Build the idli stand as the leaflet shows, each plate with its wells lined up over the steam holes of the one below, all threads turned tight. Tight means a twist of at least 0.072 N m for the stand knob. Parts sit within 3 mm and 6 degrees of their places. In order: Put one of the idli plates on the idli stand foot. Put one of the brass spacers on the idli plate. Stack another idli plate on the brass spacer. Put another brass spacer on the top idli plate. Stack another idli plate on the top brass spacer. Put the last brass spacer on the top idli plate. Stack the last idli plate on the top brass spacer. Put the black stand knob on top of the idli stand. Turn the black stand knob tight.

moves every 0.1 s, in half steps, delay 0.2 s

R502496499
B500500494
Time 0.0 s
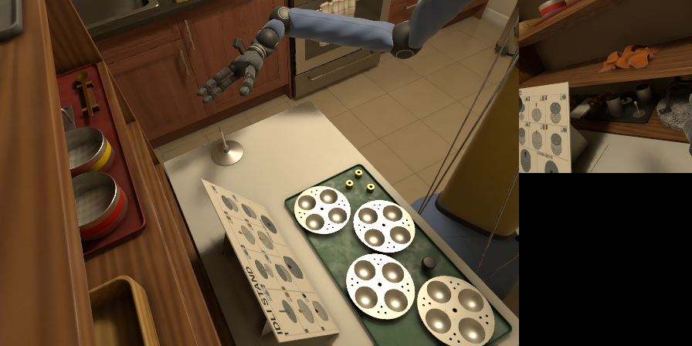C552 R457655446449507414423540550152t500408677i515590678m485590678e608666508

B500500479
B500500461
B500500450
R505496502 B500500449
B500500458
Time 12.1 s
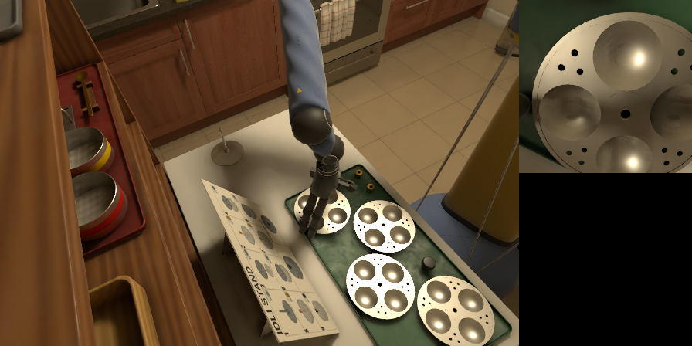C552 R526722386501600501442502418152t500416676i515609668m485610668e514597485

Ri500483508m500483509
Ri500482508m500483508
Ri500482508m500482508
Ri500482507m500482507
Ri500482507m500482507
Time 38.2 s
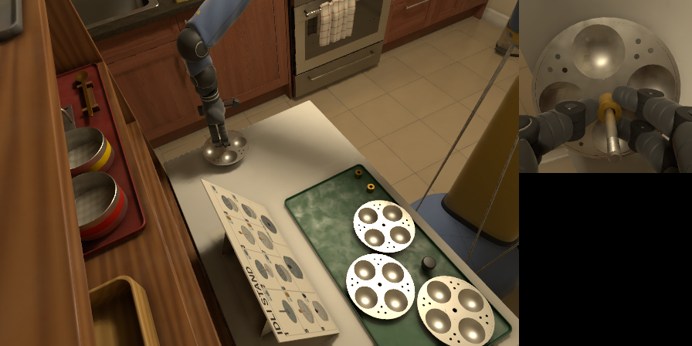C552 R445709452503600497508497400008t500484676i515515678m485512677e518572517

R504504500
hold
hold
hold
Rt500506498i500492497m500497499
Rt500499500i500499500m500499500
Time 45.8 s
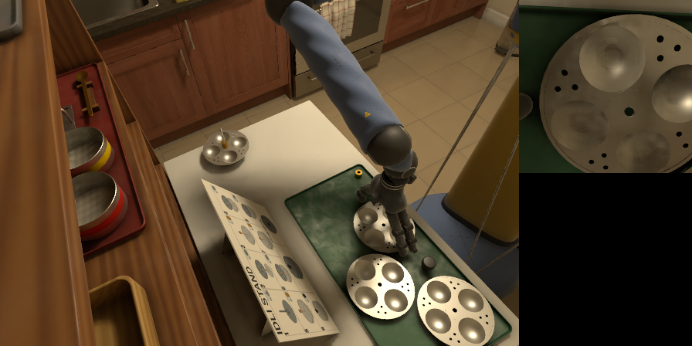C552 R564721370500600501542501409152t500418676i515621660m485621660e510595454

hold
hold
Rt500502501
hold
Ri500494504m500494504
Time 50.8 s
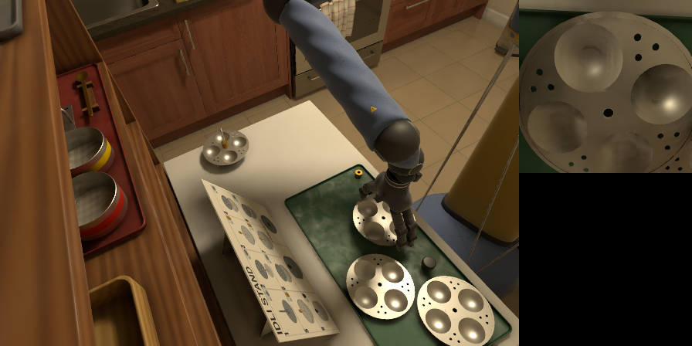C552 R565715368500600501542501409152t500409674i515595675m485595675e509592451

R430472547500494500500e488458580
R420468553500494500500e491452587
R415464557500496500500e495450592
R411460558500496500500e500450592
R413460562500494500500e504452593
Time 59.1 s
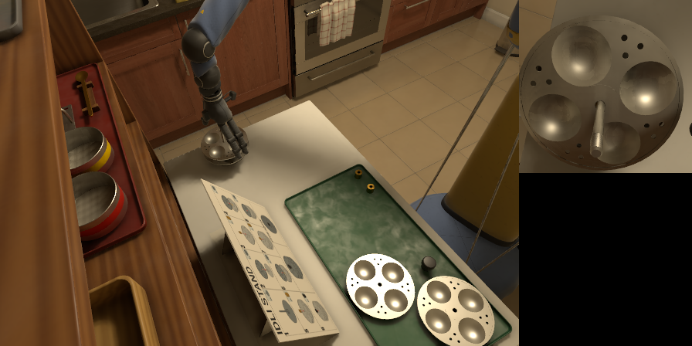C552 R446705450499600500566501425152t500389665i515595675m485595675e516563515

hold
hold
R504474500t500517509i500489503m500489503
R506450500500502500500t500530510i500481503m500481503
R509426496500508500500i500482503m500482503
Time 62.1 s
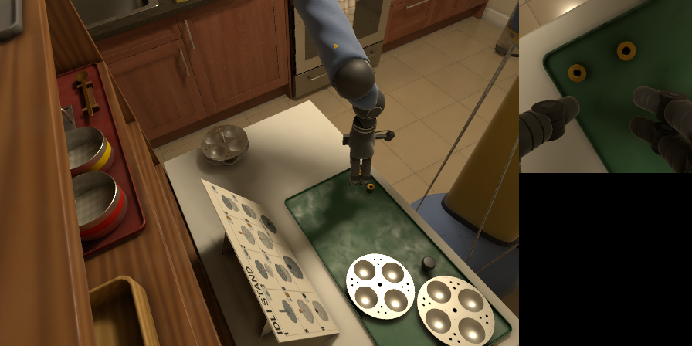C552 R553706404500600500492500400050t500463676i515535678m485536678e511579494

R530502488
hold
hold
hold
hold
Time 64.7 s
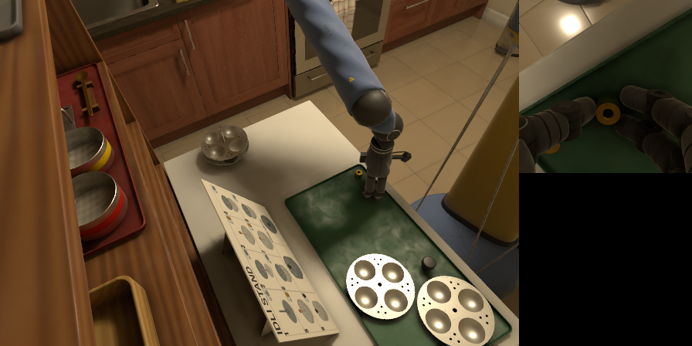C552 R564721399500600500485500401018t500480677i515523678m485519678e512591484

Rt500500499i500496501m500499500
Rt500499500i500496501
Rt500504499i500498499m500497499
Rt500511497i500496498m500493498
Rt500513495i500494497m500491497
hold
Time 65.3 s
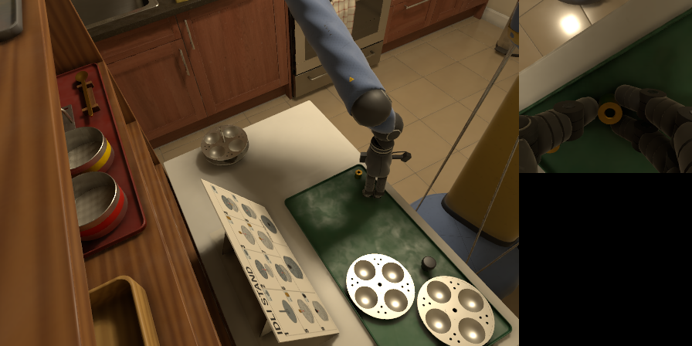C552 R564720399500600500485500401012t500482677i515518679m485516678e512591485

Rt500510496i500492497m500491497
R502490499
R502482499
R504474499
R504470500
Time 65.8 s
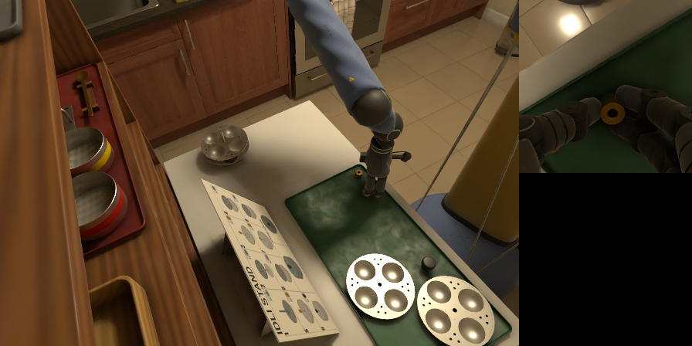C552 R564720399500600500485500401009t500486676i515518678m485515678e512591485

R504466500t500510496i500491497m500491497
R503466501t500512495i500490496m500490496
R504476499t500513495i500489496m500489496
Rt500514494m500488495
hold
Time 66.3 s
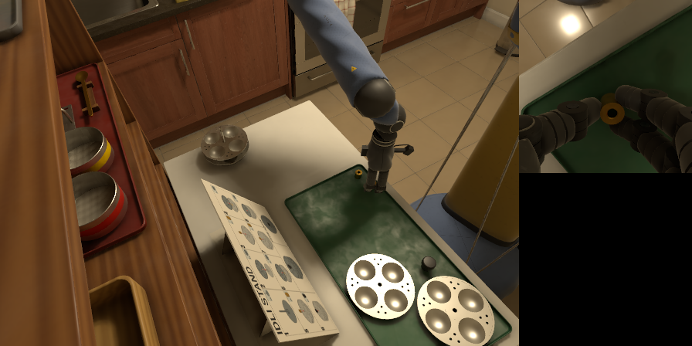C552 R564713399500600500485500401008t500486676i515518678m485515678e511587486

Ri500489496
R498496501
R482492509
R462486517
R442480527
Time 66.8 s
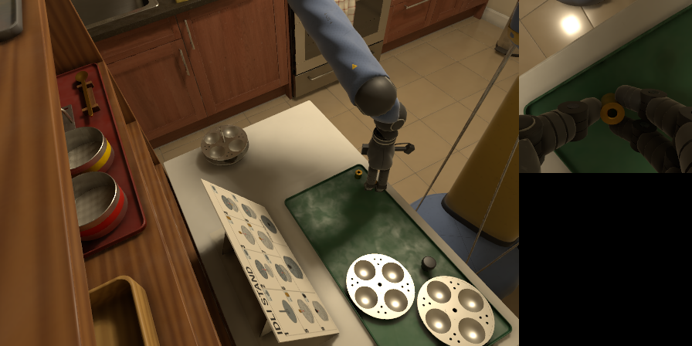C552 R564712399500600500485500401008t500486676i515518678m485514678e511587485

R426476535e506452571
R415472540
R406470541
R407470543
R405470543499500503500
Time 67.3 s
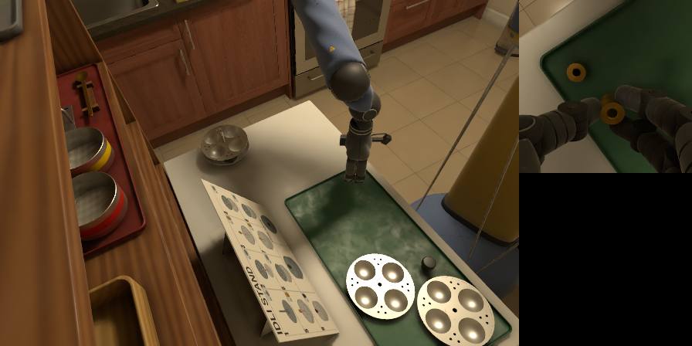C552 R547707406500600500485500401008t500486676i515518678m485514678e512577499

R403470542
R405470543e517460555
R403468542e516462547
R405468541e517468543
R405470543499500503500e518472540
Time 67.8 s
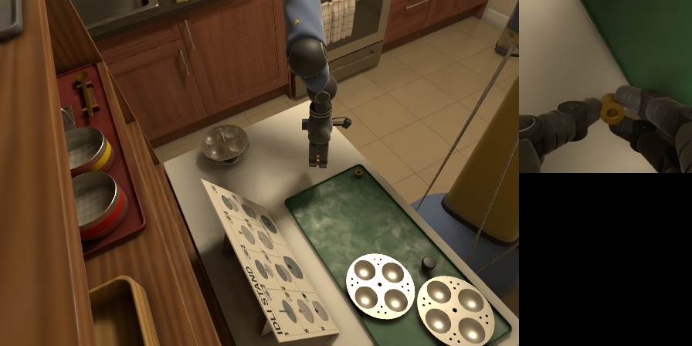C552 R522700418500600499485499401008t500486676i515518678m485514678e517567516

R405470543
R407470543
R405470543
R405468541
R405470541
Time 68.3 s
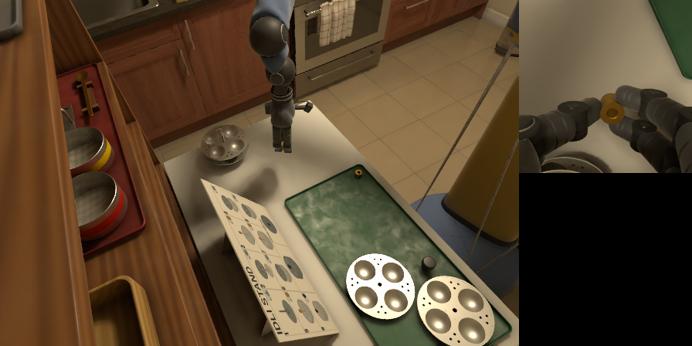C552 R496693430499600498485498401008t500486676i515518678m485514678e521560526

R405470541499500503500
R405470543e498484501
R408468544t500513495i500488495m500489496e497486497
R406466541
R415472540
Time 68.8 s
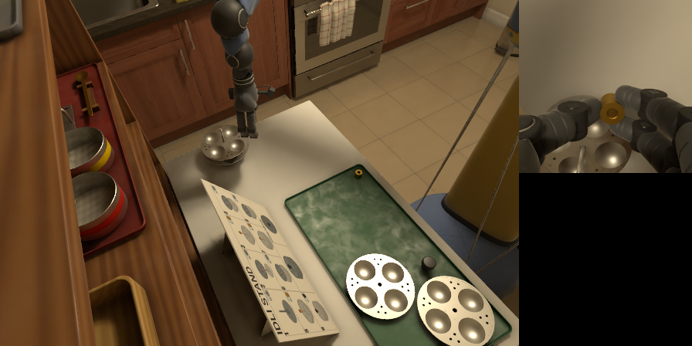C552 R470686441499600498485497401008t500486676i515518678m485514678e522556529

R423476534
R437478527
R454482520
R476488511
R495492504
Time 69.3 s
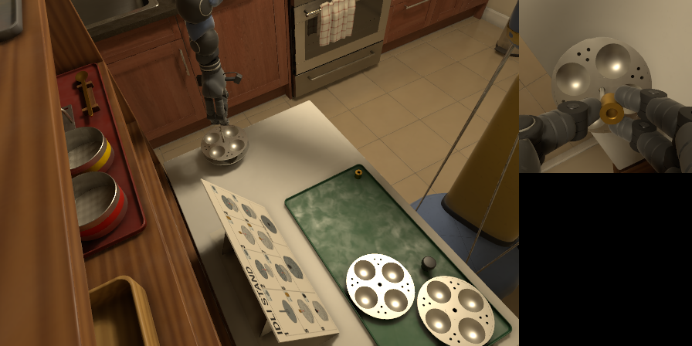C552 R448680451499600497485497401008t500486676i515518678m485514678e521555527

hold
hold
hold
hold
R502508499501500502500
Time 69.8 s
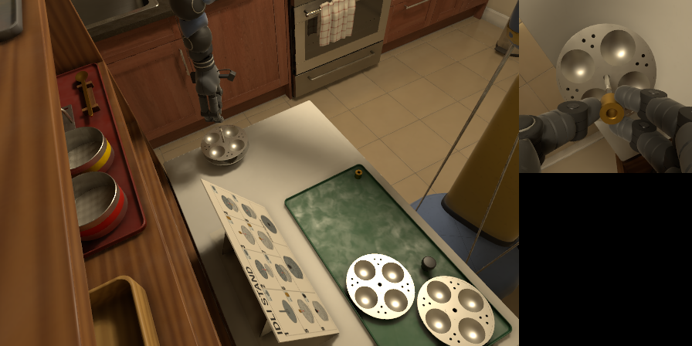C552 R445679453498600498485497401008t500486676i515518678m485514678e521555526

R502518499503500501500
R504524499
R504524499503500501500
R504520499
R504514499
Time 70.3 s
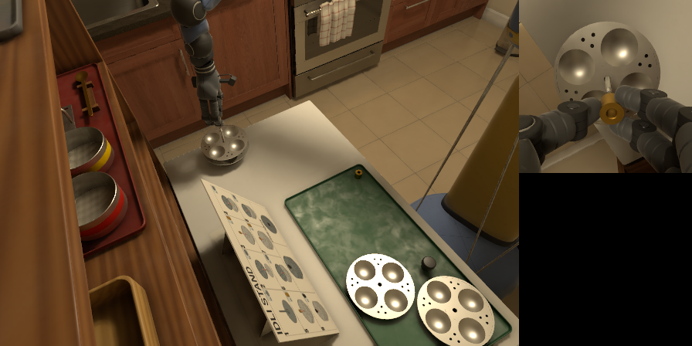C552 R445684453498600499485499401008t500486676i515518678m485514678e520556525

R503508501
R503508501
R503506501
R504506499e493502488
hold
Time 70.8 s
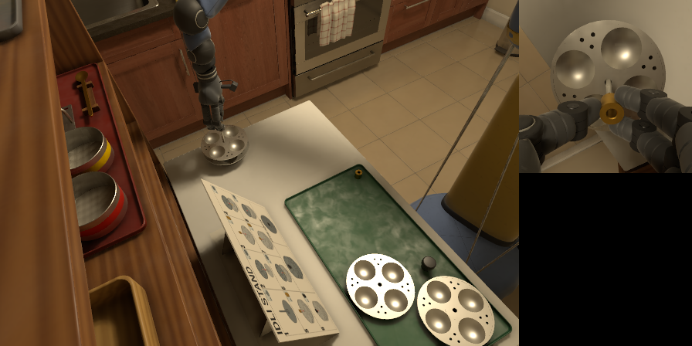C552 R445688452498600499485499401008t500486676i515518678m485514678e519558523

hold
hold
R503496501
hold
R503496501
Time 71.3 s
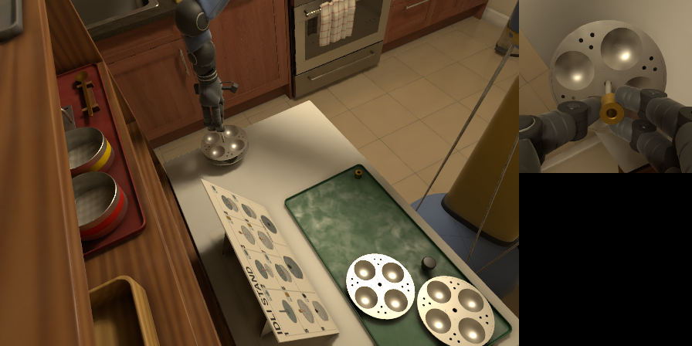C552 R445689452497600500485499401008t500486676i515518678m485514678e519557523

R503494503
hold
R504496500
hold
hold
R503500501
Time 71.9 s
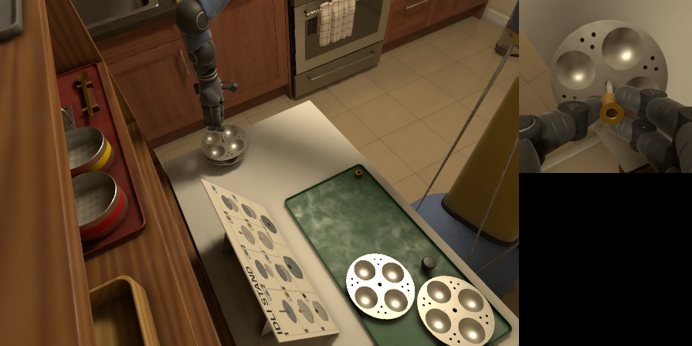C552 R445689453497600499485499401008t500486676i515518678m485514678e519557523

R503506501
R504520500
R504530500t500511495i500490496m500491496
R503536501t500509497i500492497m500493498
R504538500t500510496i500490496m500491497
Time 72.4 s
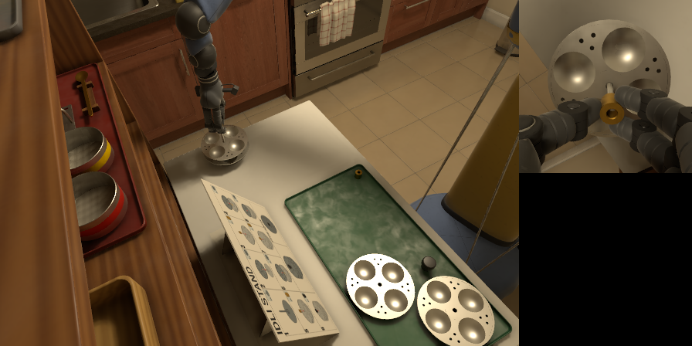C552 R445692453498600499485499401008t500486676i515518678m485514678e519558522

R504538500t500511495i500489496m500490496
R503536501t500513494i500488495m500488495
R503526501
R504516500m500489496
R504508500
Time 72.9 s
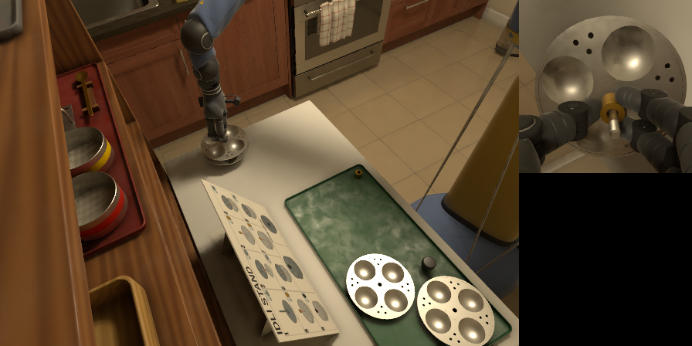C552 R445703453498600499485499401008t500486676i515518677m485515678e518563519

R504504500
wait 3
Rt500506498i500494498m500494498
Rt500501500i500499500m500499500
Rt500498500i500501500m500501500
Rt500497500i500502500m500503500
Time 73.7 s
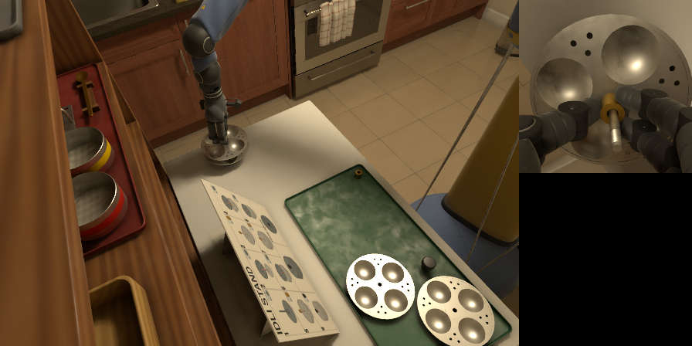C552 R445705453497600499485499401008t500486676i515518677m485515678e517564519

Rt500496499i500503499m500503499
R502492499t500490500i500508500m500508500
R502472499t500483500i500518500m500518499
R504448499t500476501i500528500m500526499
R504424499t500473500i500528500m500527500e499472509
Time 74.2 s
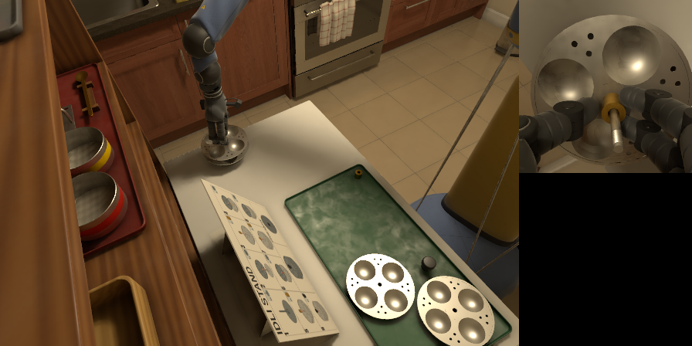C552 R445705453497600499485499401018t500481676i515523677m485520678e517564519

R510414494t500472500i500527500m500526500
R534426472t500472499i500525500m500526500
R561452448501500497500t500476500i500526500m500526500
R578480431t500479500m500521500
R584502422t500486500i500512499m500515499
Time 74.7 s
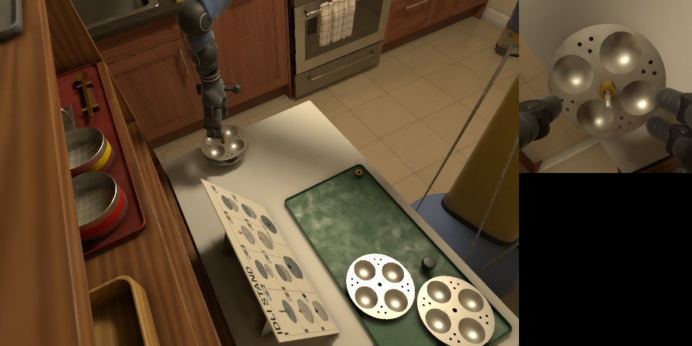C552 R448688451497600499485499401093t500443677i515561678m485556678e519557524

R587512419t500490500i500504500m500508500e488512475
R583512421t500494500i500501500m500504500e486512469
R585510420499500498500e484516465
R583512421t500499500e481518458
R582514419t500501500e479518452
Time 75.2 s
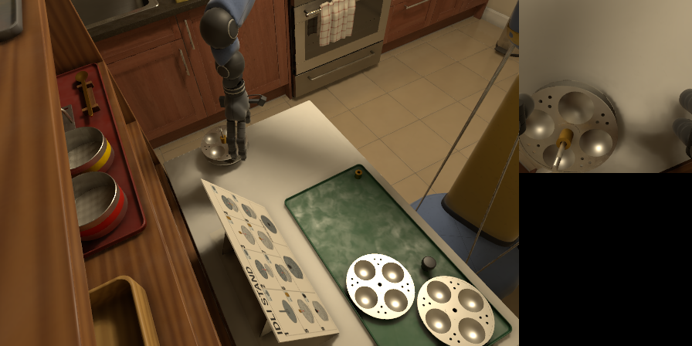C552 R468688431497600500485500401138t500419677i515580678m485579678e517559520

R579514416
R579516416
R577516416499500498500
R578516418
R577516416e481526430
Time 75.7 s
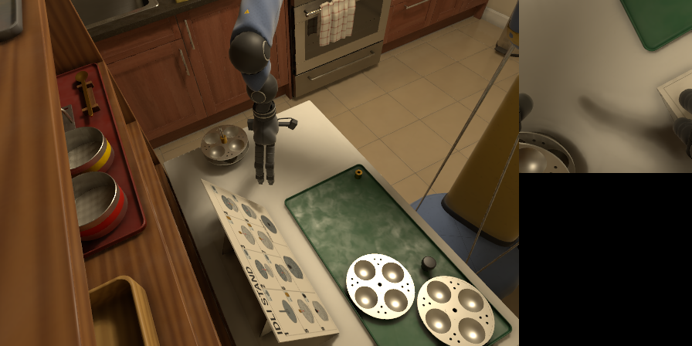C552 R488692409498600500485500401138t500419677i515580678m485580678e512564507

R578516414e482524426
R574516415e484528420
R574518415e488532419
R575518413e490534414
R575516411499500498500e493534410
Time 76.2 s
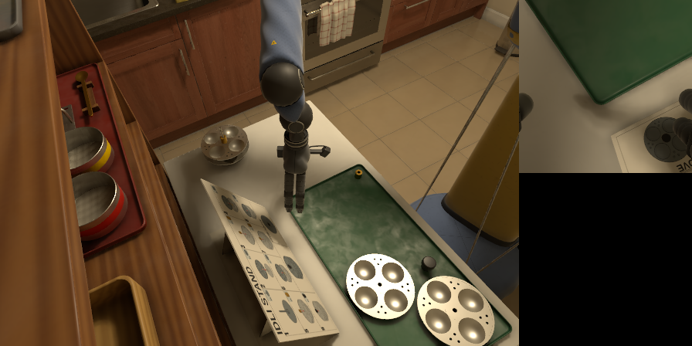C552 R507698387499600500485500401138t500419677i515580678m485580678e507571488

R574518413e497534409
R572516414
R572518414
R573518412
R574518413e512532403
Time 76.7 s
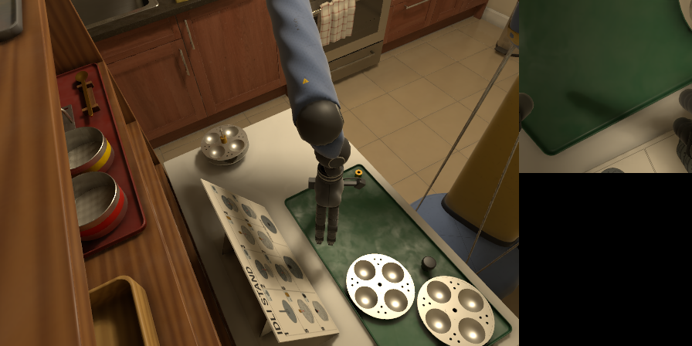C552 R526703365500600500485500401138t500419677i515580678m485580678e505579463

R575518411e513522396
R572518414e512500388
R566514421e514496398
R559512430e519508415
R549510444
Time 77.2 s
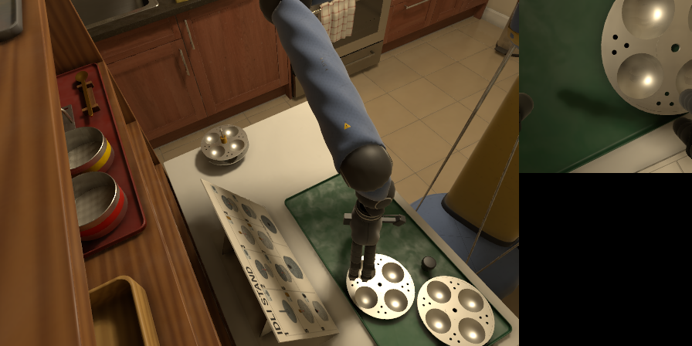C552 R544709341500600500485500401138t500419677i515580678m485580678e507585435

R537508458
R521502477
hold
hold
hold
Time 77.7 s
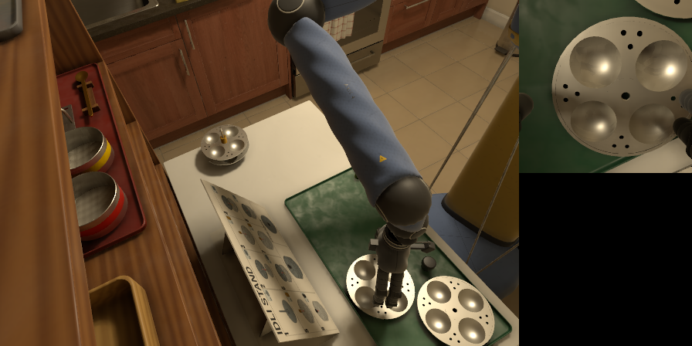C552 R555712328499600500485500401138t500419677i515580678m485580678e511588419

hold
hold
R501498497
hold
hold
hold
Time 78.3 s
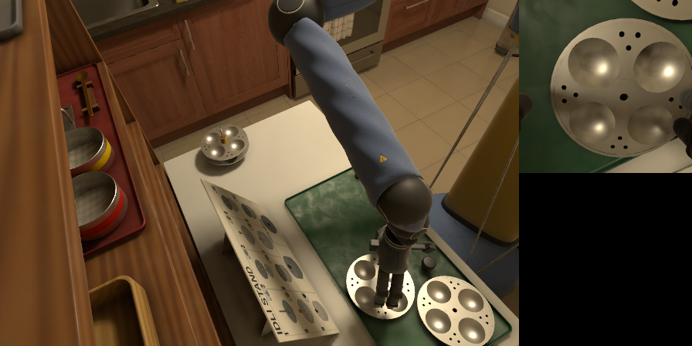C552 R555712328500600500485500401138t500419677i515580678m485580678e511588419

Ri500506500m500506500
Ri500515495m500515495
Ri500518493m500518493
Ri500517493m500517493
Ri500514494m500514494
Ri500510496m500510496
Ri500509496m500508496
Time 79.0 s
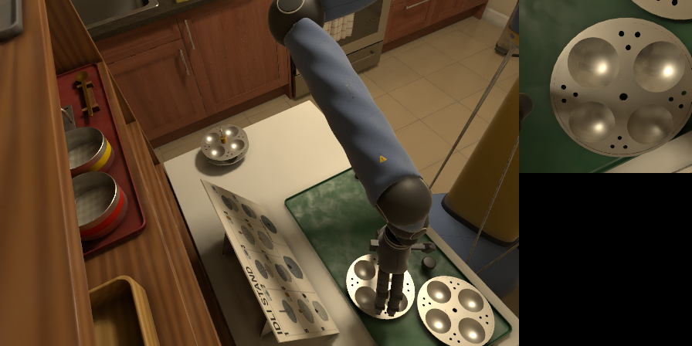C552 R555712328500600500485500401152t500419677i515599672m485599672e511588419

Ri500507496m500507496
Ri500507496m500507496
Ri500507496
Rm500504498
Ri500505497m500504498
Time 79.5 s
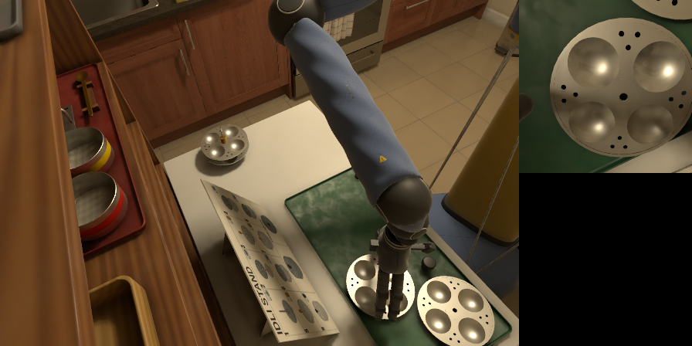C552 R555712328500600500485500401152t500419677i515611666m485611666e511588419

R502500499i500505497m500504498
R503512501502500499500i500505497m500504498
R503522503m500504497
R505528502502500499500m500504497
R504528500
R504526500i500501499
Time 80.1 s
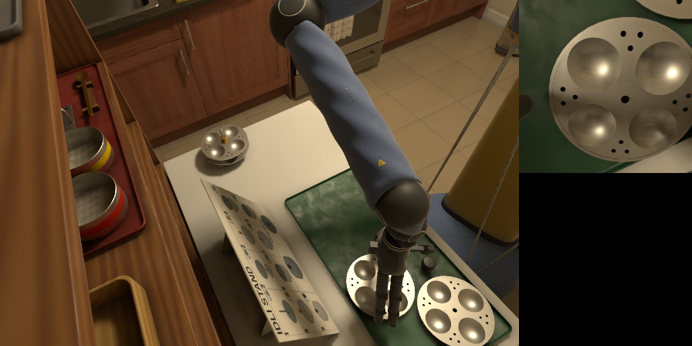C552 R555714328500600501485501401152t500419677i515621660m485618662e512589419

R502520499
R501516497i500502498
R502510495i500503497
R502506495
R502504495i500504496
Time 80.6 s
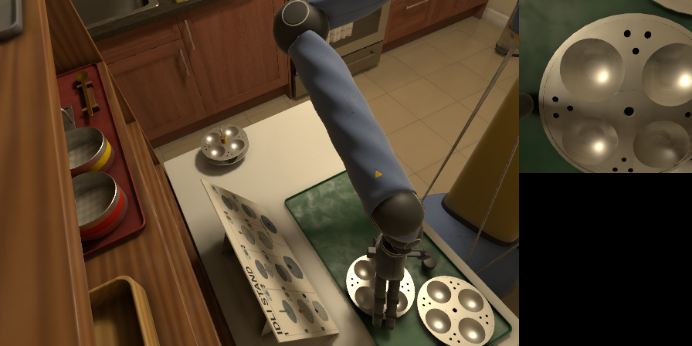C552 R555721328500600501485501401152t500419677i515620661m485621660e514593418

Re500498500
R502502499i500505496
hold
hold
Ri500496503m500493505
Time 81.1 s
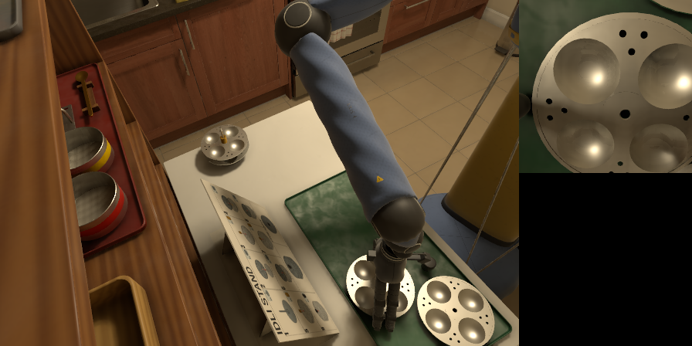C552 R555722327500600502485502401152t500416676i515620661m485621660e514593416

Ri500485511m500484511
Ri500485512m500484511
Ri500484511m500483510
Ri500484509m500483509
Ri500491505m500483509
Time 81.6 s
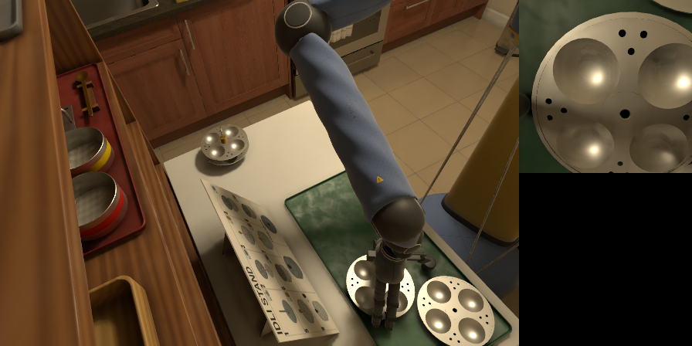C552 R555722327500600502485502401152t500416676i515613666m485610668e514593416

Ri500490505m500482508
Ri500485507m500482508
Ri500483508
Rt500508502i500486506m500486506
Rt500510503i500490505m500489505
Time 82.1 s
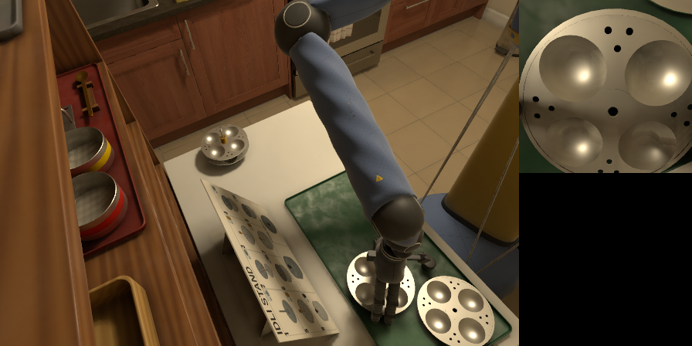C552 R555722326500600501485501401152t500413675i515600674m485599674e514593417

Rt500512503i500492504
Rt500509503i500488505m500485506
Ri500496501m500492503
hold
Ri500498501
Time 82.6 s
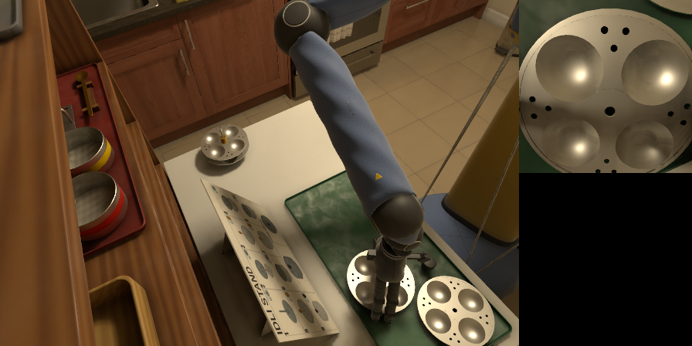C552 R555722326500600500485500401152t500410674i515597675m485596676e514593418

Ri500496501
Rt500508502
Rm500491504
hold
hold
hold
Ri500492503m500494502
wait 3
Rm500494502
hold
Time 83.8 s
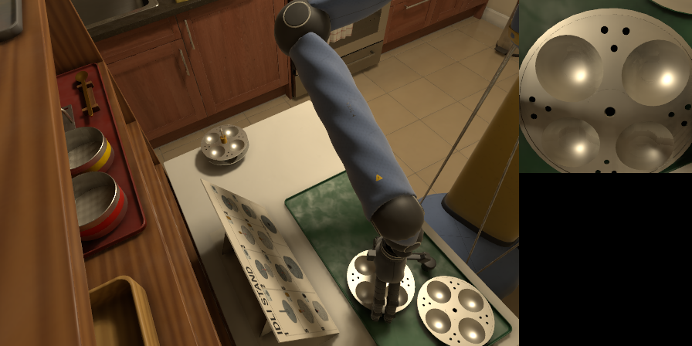C552 R555722327500600501485501401152t500411674i515598674m485597674e514593417

hold
hold
hold
Ri500490503m500490503
hold
Ri500491503
Rm500492503
Rt500510503i500493503
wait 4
R501498497
R500496496
R502492493
R502486493
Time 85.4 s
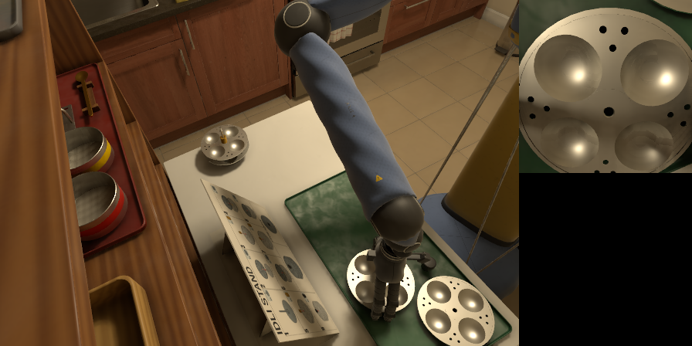C552 R555722327500600501485501401152t500409673i515596674m485595674e514593417

R502478493
R502472495
R504468499
R502468499
R502478499
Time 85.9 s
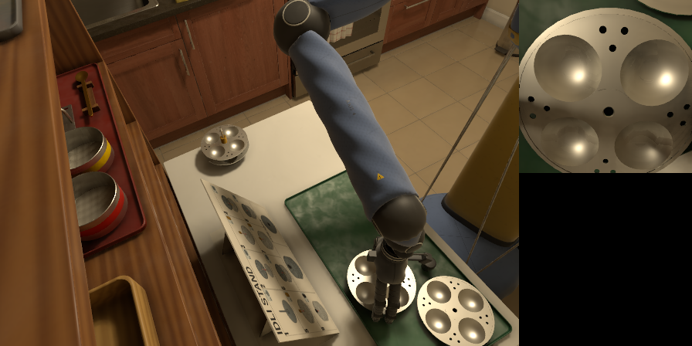C552 R554719325500600501485501401152t500409673i515596674m485595674e514592416

hold
hold
R502496499
R501494502
R489492517
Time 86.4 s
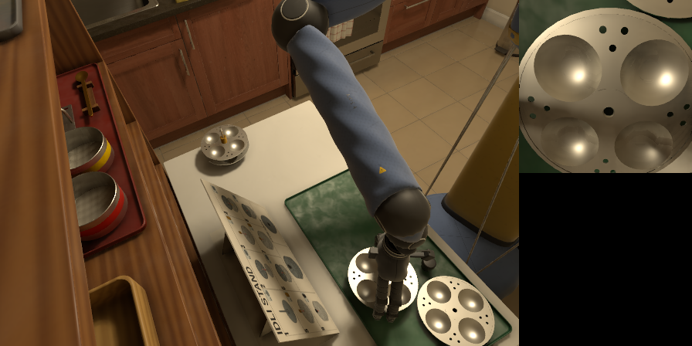C552 R554715325500600501485501401152t500409673i515596674m485595674e513590416

R475488535500502500500
R460482556500504500500e477480563
R450476569500506500500e473474575
R442472578500506500500e474472587
R441470581500506500500e476470593
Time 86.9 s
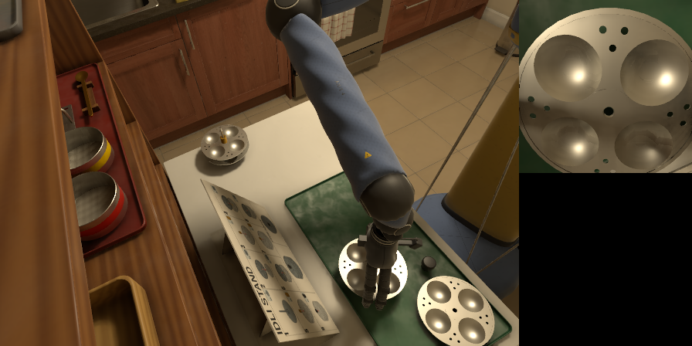C552 R548712334500600501483501401152t500409673i515596674m485595674e510588424

R438466582500506500500
R438466582502506499500
R438466584502506499500
R438464582502506499500e491466594
R438464584501506502500e494462590
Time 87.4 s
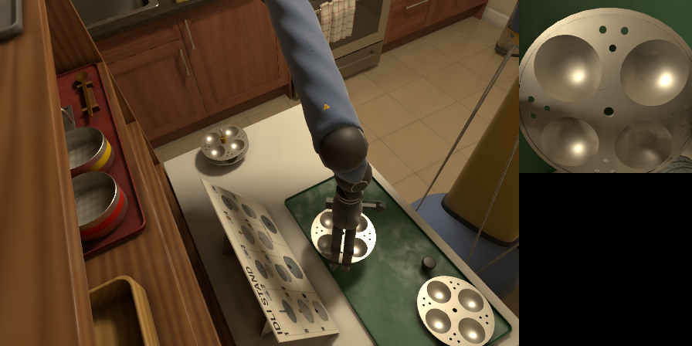C552 R531705355500600501478501403152t500409673i515596674m485595674e505579449

R438462582501506502500e499464591
R438464582502506499500e503468589
R438464582502506499500e506470588
R436466583500506500500e510470586
R436466583501506502500e513468587
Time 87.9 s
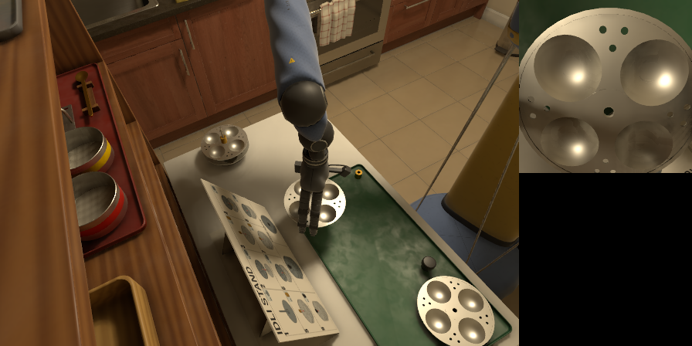C552 R515696377500600501473501404152t500409673i515596674m485595674e504570474

R436468583501506502500
R435470581502506499500
R432470580502506499500
R431472581501506502500
R431476581501506502500e520476561
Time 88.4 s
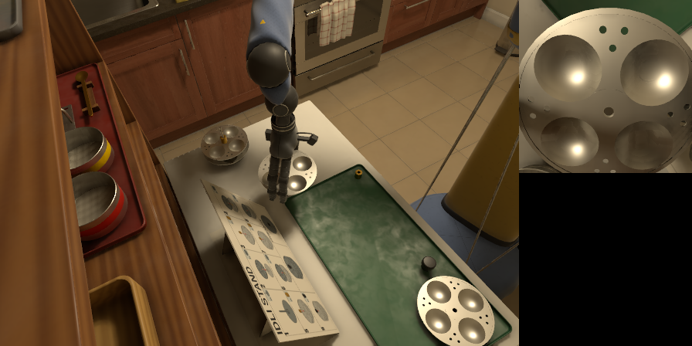C552 R497689399501600501468501405152t500409673i515596674m485595674e508562496

R431480581500506500500
R428484580501506502500
R429488581503506501500
R426490580503506501500
R425494577501506502500e514488531
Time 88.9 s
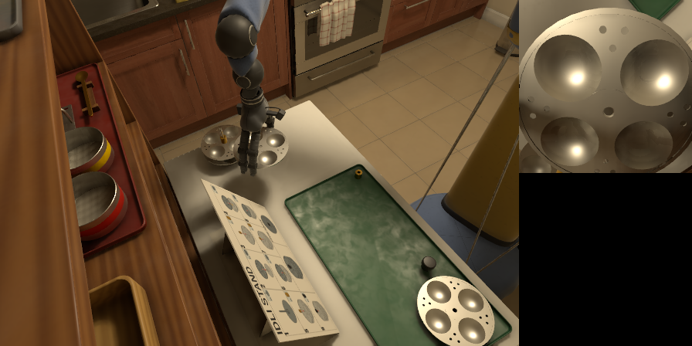C552 R478685421500600501463501407152t500409673i515596674m485595674e513557512

R425500577501506502500
R426504574501506502500
R431510572501506502500
R437512563501506502500
R450510547
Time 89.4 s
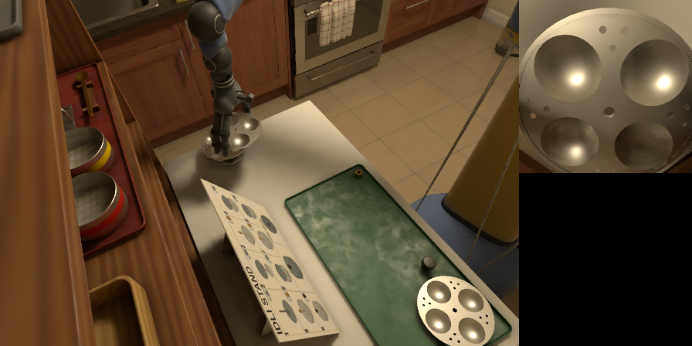C552 R458686441500600502458502409152t500409673i515596674m485595674e517555520

R464506533501502502500
R482502515
hold
R502494499
hold
